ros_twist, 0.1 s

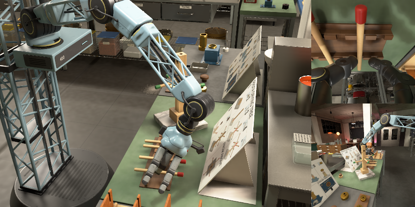R 721 -371 61, -46 -14 -88, 14 -99 8, 20, tips 0 -23 175, 30 122 159, 0 20 178, -30 125 157. Camera 1030 -1271 872, -29 82 -50, 95 32 -2

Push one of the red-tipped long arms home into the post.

twist: {linear: {x: 0.001, y: 0.015, z: -0.031}, angular: {x: 0.03, y: 0.01, z: -0.08}}
gripper: {position: 0.015}
thumb: {thumb_x: 0.000, thumb_y: 0.027, thumb_z: 0.000}
index: {index_x: 0.000, index_y: 0.000, index_z: 0.000}
middle: {middle_x: 0.000, middle_y: -0.026, middle_z: 0.005}
ring: {ring_x: 0.000, ring_y: 0.000, ring_z: 0.000}
